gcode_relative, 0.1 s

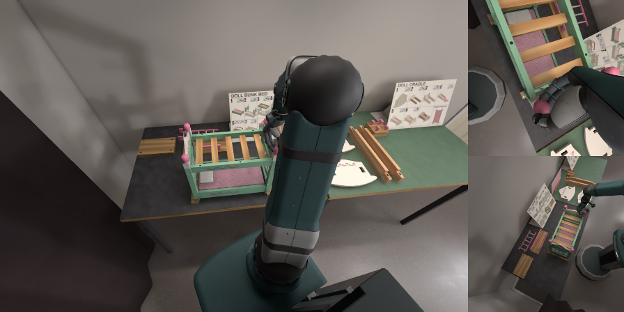R 385 -239 337, -60 -6 -80, 79 9 -61, 22, tips 15 29 124, 21 67 125, 4 65 124. Base. Camera 9 138 895, 57 -29 -77, -45 -89 0

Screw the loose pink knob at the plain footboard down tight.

G91 G1 X0.3 Y-1.0 Z0.0 A0.1 B0.2 C-11.7 S7.7
